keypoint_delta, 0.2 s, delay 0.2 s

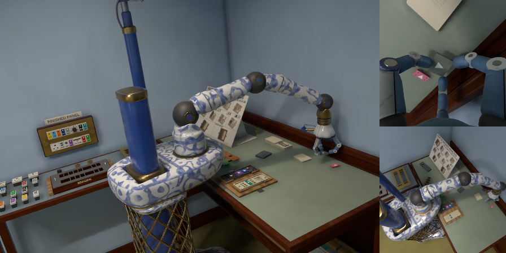R 547 721 1405, 1 100 0, 85 -1 53, 39, tips 0 -28 133, 24 14 132, -24 14 132. Base. Camera 760, -4 34 94, 99 13 0

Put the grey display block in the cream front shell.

R409480464510501510486501493t500503498i496497498m504498498 B500500500
